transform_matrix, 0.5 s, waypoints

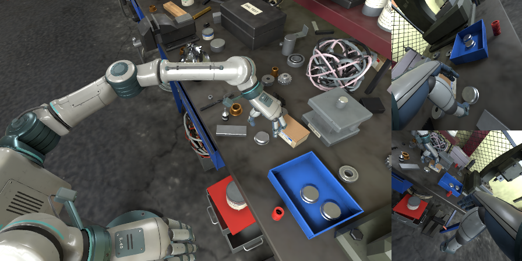R 489 0 241, 0 0 -100, 91 41 0, 93, tips 15 -10 122, 21 103 119, 4 105 123, -13 105 119, -28 101 98. L 703 399 67, 1 -1 -100, -91 42 -1, 67, tips 15 -7 122, 24 -88 123, 6 -88 123, -9 -31 78, -18 -33 70. Camera 628 -43 683, -21 55 -81, 98 16 -14
right matrix: -0.405 0.914 0.000 0.489 0.914 0.405 0.000 0.000 0.000 0.000 -1.000 0.241; gripper: 0.093; thumb: 0.015 -0.010 0.122; index: 0.021 0.103 0.119; middle: 0.004 0.105 0.123; ring: -0.013 0.105 0.119; little: -0.028 0.101 0.098
left matrix: -0.421 -0.907 0.008 0.703 -0.907 0.420 -0.010 0.399 0.006 -0.012 -1.000 0.067; gripper: 0.067; thumb: 0.015 -0.007 0.122; index: 0.024 -0.088 0.123; middle: 0.006 -0.088 0.123; ring: -0.009 -0.031 0.078; little: -0.018 -0.033 0.070

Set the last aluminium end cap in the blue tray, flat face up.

left matrix: -0.419 -0.908 0.009 0.704 -0.908 0.419 -0.010 0.400 0.005 -0.012 -1.000 0.017; gripper: 0.068; thumb: 0.015 -0.006 0.122; index: 0.023 -0.088 0.123; middle: 0.006 -0.089 0.123; little: -0.018 -0.033 0.071
